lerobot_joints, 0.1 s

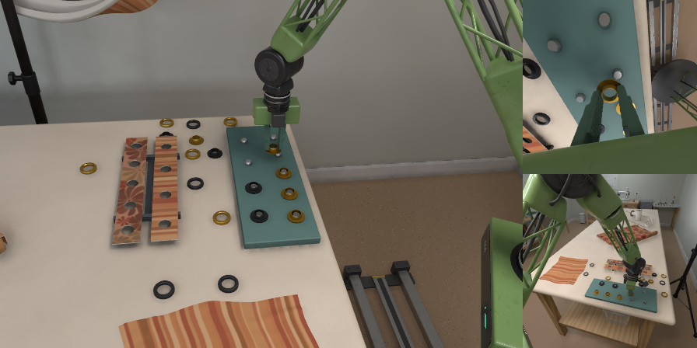R joints 13 34 118 0 28 49, 728 -152 56, 0 0 -100, -89 -46 0, 25. Torso joints 666. Base. Camera 436 830 784, 24 -74 -62, -94 -34 4
{"j1.pos": 12.9, "j2.pos": 34.2, "j3.pos": 117.5, "j4.pos": 0.3, "j5.pos": 28.2, "j6.pos": 49.2, "grip.pos": 24, "t1.pos": 665.8, "forward.pos": 0.0, "left.pos": 0.0, "turn_left.pos": 0.0}

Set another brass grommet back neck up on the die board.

{"j1.pos": 14.5, "j2.pos": 34.6, "j3.pos": 118.1, "j4.pos": -0.2, "j5.pos": 27.3, "j6.pos": 48.1, "grip.pos": 14, "t1.pos": 665.8, "forward.pos": -0.1, "left.pos": 0.0, "turn_left.pos": 0.0}
